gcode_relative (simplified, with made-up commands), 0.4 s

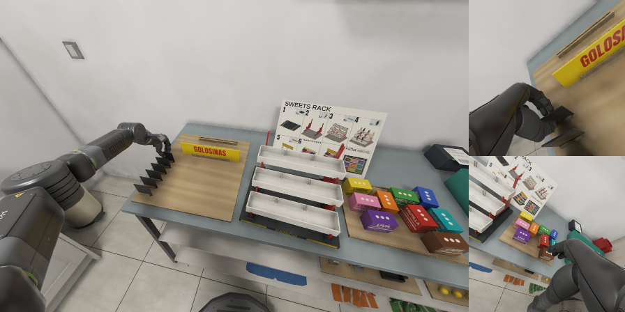R 167 -478 291, 0 0 -100, 95 -30 0, 96, tips 15 -12 123, 21 106 124, 4 106 125, -13 107 122, -28 104 102. L 665 397 61, 0 0 -100, -99 12 0, 15, tips 15 -32 124, 24 -62 125, 6 -62 125, -10 -40 66, -21 -39 59. Base. Camera 86 7 613, 73 7 -68, 9 -100 0

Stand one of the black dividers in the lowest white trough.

T1 G91 G1 X-0.1 Y-0.3 Z-0.1
T2 G91 G1 X-0.2 Y0.3 Z-0.4 A0.0 B0.0 C0.0 S3.6
T2 M100 (thumb) 1.1 -11.3 -2.1
T2 M100 (index) -2.0 7.2 -2.0
T2 M100 (middle) -2.0 7.1 -3.0
